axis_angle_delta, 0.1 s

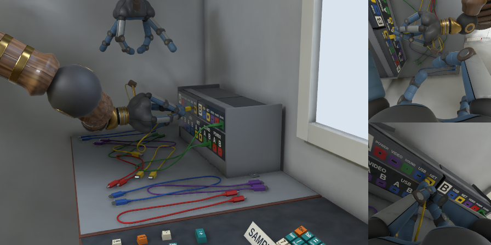R 804 159 955, 100 5 2, 6 -98 -21, 0, tips 0 6 176, -8 18 173, -18 -4 171, 0 -16 173. L 674 207 1139, 0 0 -100, -76 -65 0, 23, tips 0 21 163, 146 0 157, 0 -21 162, -146 0 158. Base. Camera 460 -1057 1209, 27 93 -23, 96 -29 -3

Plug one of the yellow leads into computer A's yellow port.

right position: 0.8 -0.2 0.1; rotation: 0.10 -0.50 -0.86 0.3; thumb: 0.0 1.3 -0.9; index: -2.1 -1.8 -1.4; middle: 1.8 -1.7 -1.2; ring: 2.0 1.6 -1.4
left position: 0.1 0.0 0.0; thumb: 0.0 0.0 0.0; index: 0.0 0.0 0.0; middle: 0.0 0.0 0.0; ring: 0.0 0.0 0.0
base: 0.0 0.0 0.0
